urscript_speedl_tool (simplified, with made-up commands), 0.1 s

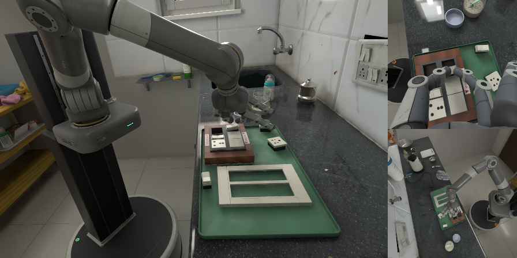R 112 349 714, 18 83 53, 95 -1 -31, 4, tips 0 -15 176, 30 122 159, 0 12 178, -30 125 157. Base. Camera 444, -4 46 88, 100 9 0

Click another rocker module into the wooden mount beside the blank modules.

speedl(in_tool([-0.001, 0.004, -0.002, 0.13, 0.03, -0.19]), a=5)
rq_move(249)
set_thumb([0.000, 0.000, 0.000])
set_index([0.000, 0.000, 0.000])
set_middle([0.000, 0.000, 0.000])
set_ring([0.000, 0.000, 0.000])
set_base([0.000, 0.000, 0.00])
